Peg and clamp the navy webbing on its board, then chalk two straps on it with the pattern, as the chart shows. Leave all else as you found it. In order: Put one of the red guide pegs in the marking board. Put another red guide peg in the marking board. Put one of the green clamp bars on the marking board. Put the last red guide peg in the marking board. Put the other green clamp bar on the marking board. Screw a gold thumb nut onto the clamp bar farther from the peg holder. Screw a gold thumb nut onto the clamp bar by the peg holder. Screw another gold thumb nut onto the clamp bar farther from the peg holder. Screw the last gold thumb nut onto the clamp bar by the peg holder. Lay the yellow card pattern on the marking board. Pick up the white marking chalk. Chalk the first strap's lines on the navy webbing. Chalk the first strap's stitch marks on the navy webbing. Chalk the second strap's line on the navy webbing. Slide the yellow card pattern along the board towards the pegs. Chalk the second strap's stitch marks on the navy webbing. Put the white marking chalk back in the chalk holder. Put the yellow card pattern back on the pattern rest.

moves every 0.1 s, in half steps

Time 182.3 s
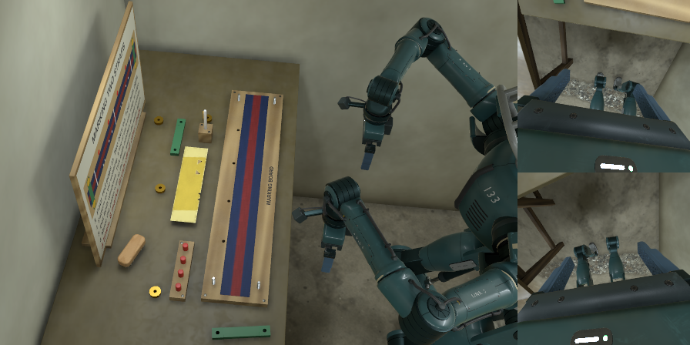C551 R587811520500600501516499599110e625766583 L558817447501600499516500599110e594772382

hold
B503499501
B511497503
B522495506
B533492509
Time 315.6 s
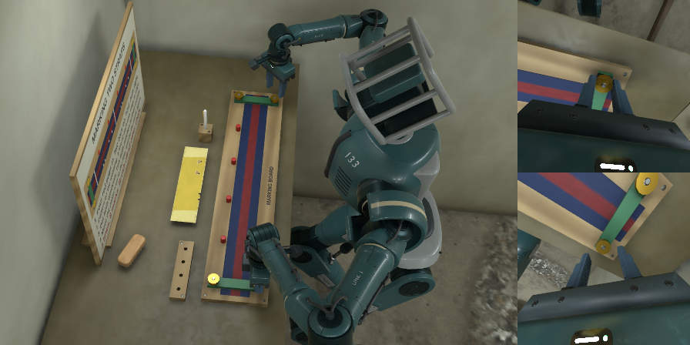C551 R531848611501600501436500577046e601799636 L520857444502600500494500400027e549782378

L500500500500506500500
L500500500500510500500
L500500500500536500500e500494500
L500500500500566500500
L500500500500582500500
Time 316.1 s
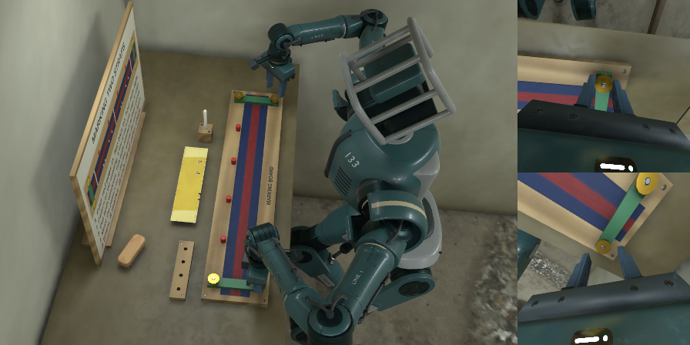C551 R531848611501600501436500577046e601799636 L520857444502600500479500402029e549781379

L500500500500586500500
L500500500502586500500e500496500
Re502504500 L500500500502578500508
L500500502500550500500
L500500502500516502500
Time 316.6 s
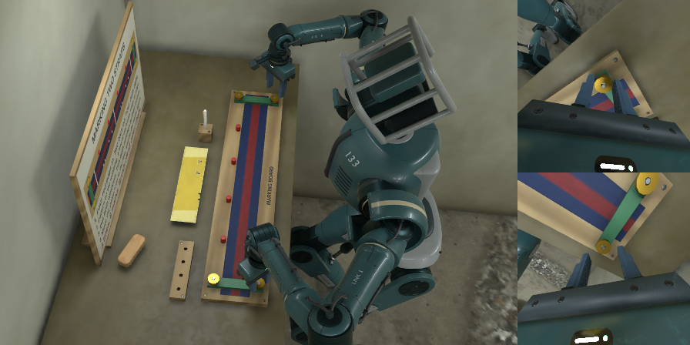C551 R531848611501600501436500577046e601799635 L520857444502600500420501440037e549781379

L498500502500474502500
L500500500500442500500
L500500500500428500500
L500500500500428500479e502496498
L500500500500452500500
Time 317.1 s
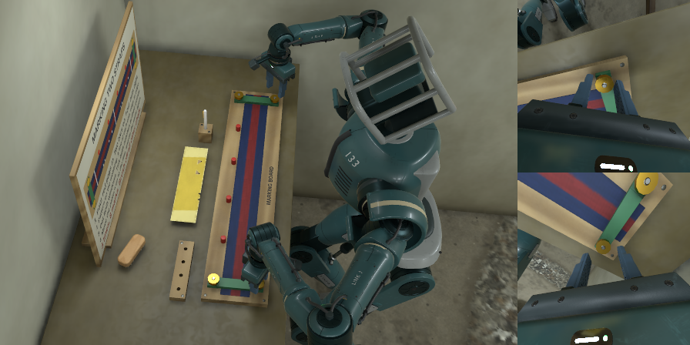C551 R531848611501600501436500577046e601799636 L520857444501600500448501415037e549781379

L500500500500484500500
L500500502500526500500
L500500502500560500500
L500500502500576500500
L500500502500576500517
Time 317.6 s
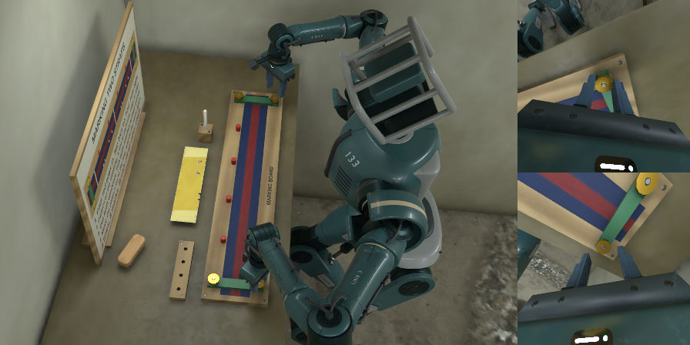C551 R531848611501600501436500577046e601799635 L519857444501600500433500425028e549781379

L502500500502548500500
hold
L500500500500504500500
L498498500
L498490500e499488504
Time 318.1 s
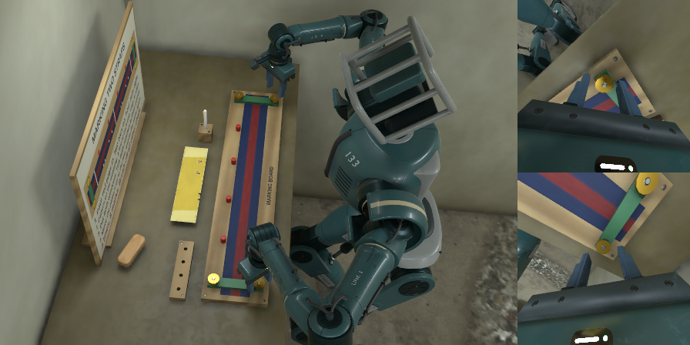C551 R531848611501600501436500577046e601799636 L520857444501600500419501442046e549782378

L499480504500496500506
L491472518500484500500
L479470536500470500506
L462480558500450500500
L451492578500434500505
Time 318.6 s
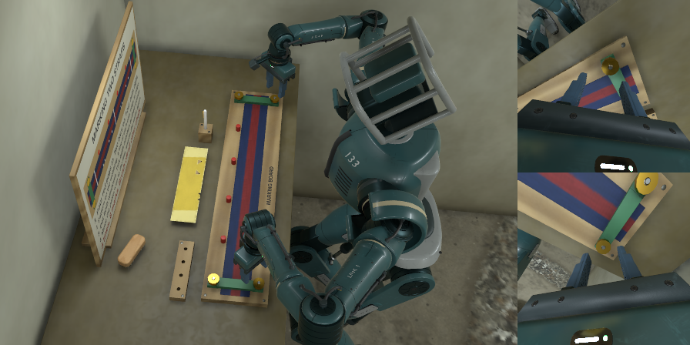C551 R531848611501600501436500577046e601799636 L516852449501600500429501430057e542777384

L445498589500424500500e414478586
L441500594500420500505e421480591
L443502594500420500500e431486591
L443502594500420502505e439496592
L442502596500418502500e446498597
